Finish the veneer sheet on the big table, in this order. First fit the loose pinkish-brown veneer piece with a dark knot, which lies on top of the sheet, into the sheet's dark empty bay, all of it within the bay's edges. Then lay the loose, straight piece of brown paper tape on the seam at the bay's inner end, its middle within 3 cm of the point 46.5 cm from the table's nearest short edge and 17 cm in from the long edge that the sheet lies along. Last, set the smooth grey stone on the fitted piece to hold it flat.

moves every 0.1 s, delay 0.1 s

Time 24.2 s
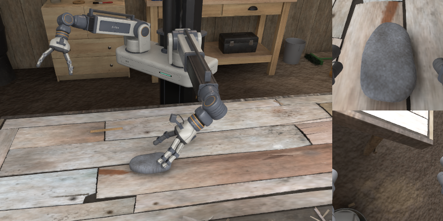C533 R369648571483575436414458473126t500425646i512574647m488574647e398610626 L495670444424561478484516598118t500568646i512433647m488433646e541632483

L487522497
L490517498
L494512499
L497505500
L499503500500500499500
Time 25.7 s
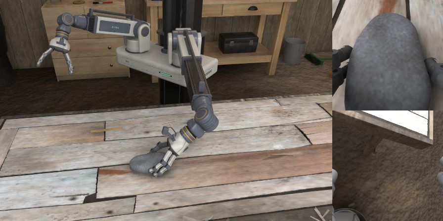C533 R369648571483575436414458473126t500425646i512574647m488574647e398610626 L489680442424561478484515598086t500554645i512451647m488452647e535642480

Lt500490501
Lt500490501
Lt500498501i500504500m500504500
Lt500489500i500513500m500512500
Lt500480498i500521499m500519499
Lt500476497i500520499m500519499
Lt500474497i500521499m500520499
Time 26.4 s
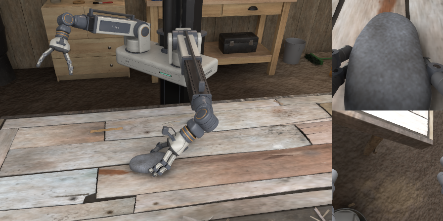C533 R369648571483575436414458473126t500425646i512574647m488574647e398610626 L489680442424561478484515598079t500548646i512451646m488452646e535642481

Li500522499
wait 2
L500494500
L500489500
L500484501
L500481502
L501482501
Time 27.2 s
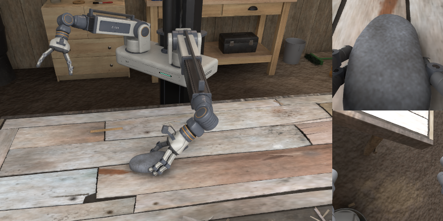C533 R369648571483575436414458473126t500425646i512574647m488574647e398610626 L489677442424561478484515598079t500548646i512451647m488452647e535638481

L502484501
L502488502
L501492502
hold
hold
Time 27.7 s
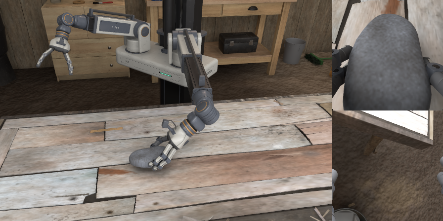C533 R369648571483575436414458473126t500425646i512574647m488574647e398610626 L490673442424561478484515598079t500548646i512451647m488452647e535635481

L489495507
L476493514501500501500
L463491520
L459491522502500500500
L456491524502500500500
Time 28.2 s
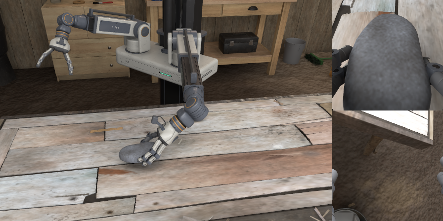C533 R369648571483575436414458473126t500425646i512574647m488574647e398610626 L476672449424561479484513598079t500548646i512451647m488452647e524634487

L456491524502500501500
L456491524502501501500
L456491523
L456492523501500501500
L457494524501500501500
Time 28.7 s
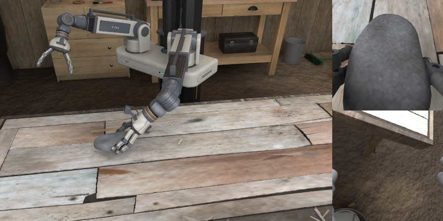C533 R369648571483575436414458473126t500425646i512574647m488574647e398610626 L454669460423561481485510598079t500548646i512451647m488452647e508632495

L457495523501500500500
L458495522501500500500
L458496522
L459498523
L459499523501500501500
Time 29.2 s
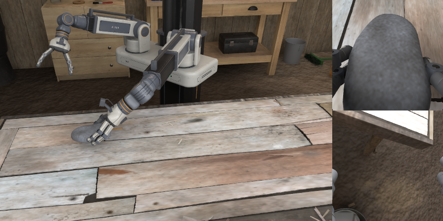C533 R369648571483575436414458473126t500425646i512574647m488574647e398610626 L431669472423562482484509598079t500548646i512451647m488452647e488631505

L460500522
L461500521
L461500522
L460501522
L461502522
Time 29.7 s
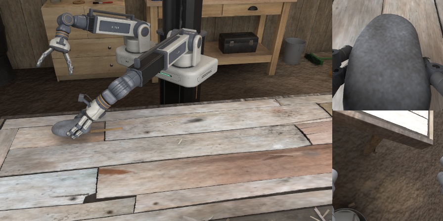C533 R369648571483575436414458473126t500425646i512574647m488574647e398610626 L407671484423562483484507598079t500548646i512451647m488452647e466633517

L465505519
L472508516
L484512509
L495515504
L502513501
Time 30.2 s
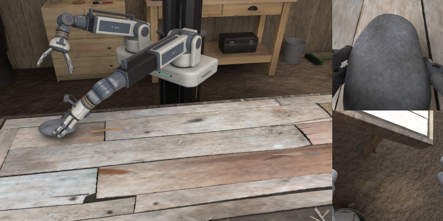C533 R369648571483575436413458473126t500425646i512574647m488574647e398610626 L394677491423561483484508598079t500548646i512451647m488452647e456638522

L502508501
R501498501
hold
L502498501
hold
L501500501t500481498i500516499m500515499
Lt500493500i500506500m500505500
Lt500501500i500499500m500499500
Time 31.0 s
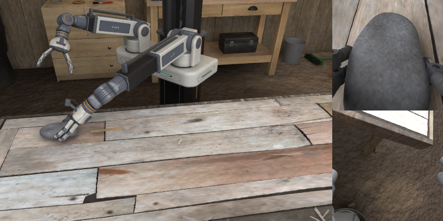C533 R369648571483575436414458473126t500425646i512574647m488574647e398610626 L394681491423561483484508598080t500548645i512450647m488452647e456642522

Lt500502500i500498500m500498500
Lt500503500i500497500m500497500
Lt500504500i500497500m500496500
Lt500511500i500491500m500490500
L500499500t500509500i500494500m500489500
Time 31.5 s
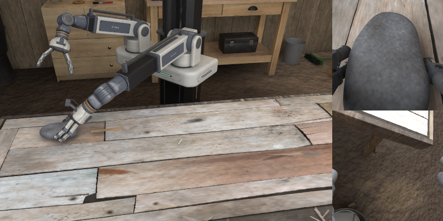C533 R369648571483575436414458473126t500425646i512574647m488574647e398610626 L394681491423561483484508598088t500552645i512446647m488448647e456642522

Lm500490499
Lm500497500
Lm500501500
Lm500503500
hold
hold
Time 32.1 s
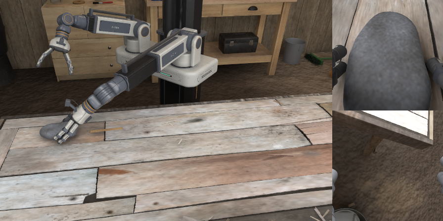C533 R369648571483575436414458473126t500425646i512574647m488574647e398610626 L394681491423561483484507598102t500560645i512441647m488441647e456642522

hold
hold
L501498501
hold
L501498500
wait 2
L504488502t500504500i500495500m500495500
L507477502t500513500i500487500m500487500
L511468503t500513500i500487500m500487500
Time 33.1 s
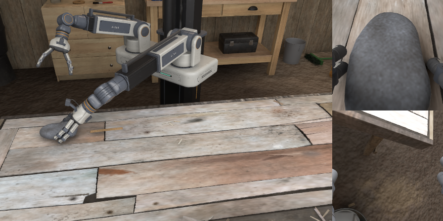C533 R369648571483575436414458473126t500425646i512574647m488574647e398610626 L395678491423561483484507598107t500562646i512439647m488439647e457638522

L514464504t500509500i500491500m500490500
L519461505t500504500i500496500
L522459506
L522460506
L521464505
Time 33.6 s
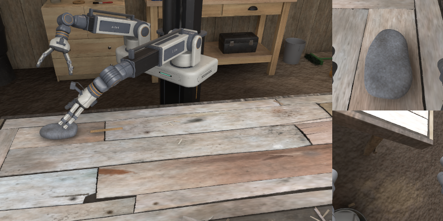C533 R369648571483575436414458473126t500425646i512574647m488574647e398610626 L403661493423561483484508598126t500575646i512426647m488426647e464625524

L516473504
L511481503
L506490501
L502496501
hold
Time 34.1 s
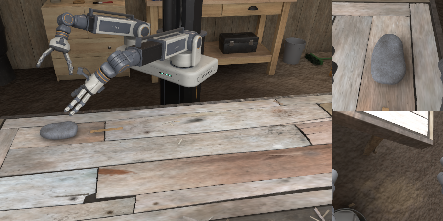C533 R369648571483575436414458473126t500425646i512574647m488574647e398610626 L411649494423561483484508598126t500575646i512426647m488426647e470615526

hold
hold
hold
hold
hold
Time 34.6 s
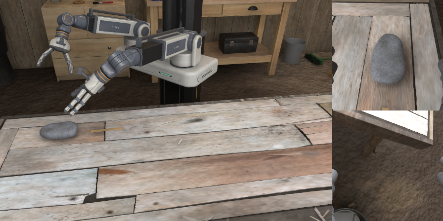C533 R369648571483575436414458473126t500425646i512574647m488574647e398610626 L410649494423561483484507598126t500575646i512426647m488426647e470615526

hold
hold
hold
hold
hold
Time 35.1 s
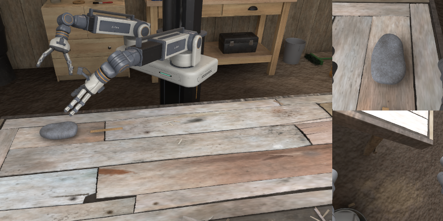C533 R369648571483575436414458473126t500425646i512574647m488574647e398610626 L410649494423561483484507598126t500575646i512426647m488426647e470615526

done
